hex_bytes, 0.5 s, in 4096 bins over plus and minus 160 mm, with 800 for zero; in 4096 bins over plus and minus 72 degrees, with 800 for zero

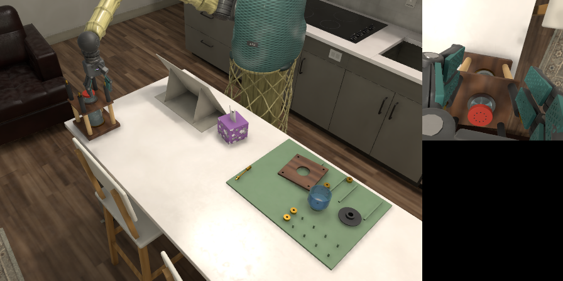R -495 946 1368, 0 100 -3, -82 -2 -58, 76. Base. Camera 1250, 0 67 74, 100 -1 0

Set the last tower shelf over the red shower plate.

8227F78007F68027F25247FF800989
